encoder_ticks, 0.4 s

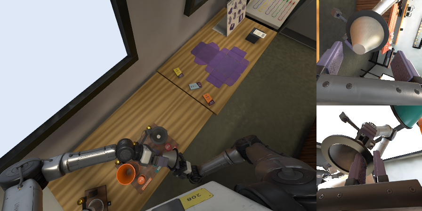R joints 9 35 -104 92 -132 -80 84, 142 -64 250, 61 64 47, -19 69 -70, 18. L joints 52 35 -105 123 95 -29 16, 191 -22 330, -48 -75 -45, -43 -25 87, 94. Torso joints 640. Base. Head -20 69. Camera 213 -19 963, 34 -12 -93, -34 -94 0
2151,2445,863,3098,548,1134,3008,18,2635,2445,857,3443,3133,1713,2225,94,640,0,0,2048,1820,2830

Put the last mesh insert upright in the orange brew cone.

2176,2486,866,3231,622,1368,2871,15,2593,2583,805,3526,3108,1731,2138,94,639,0,0,2048,1821,2830
